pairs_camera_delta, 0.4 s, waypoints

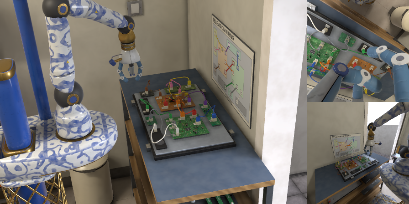R -92 -96 1847, 8 87 49, -20 -47 86, 39, tips 0 29 102, 23 13 147, -23 13 147. Base. Camera 1053, -6 -87 -49

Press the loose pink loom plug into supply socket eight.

position x=-27 y=+3 z=-12 rotation rx=-0.1 ry=-0.2 rz=+0.3 grip=+1 thumb thumb_x=+0 thumb_y=+1 thumb_z=-1 index index_x=+0 index_y=+0 index_z=+0 middle middle_x=+0 middle_y=+0 middle_z=+0 | base forward=+0 left=-1 turn_left=+0.0
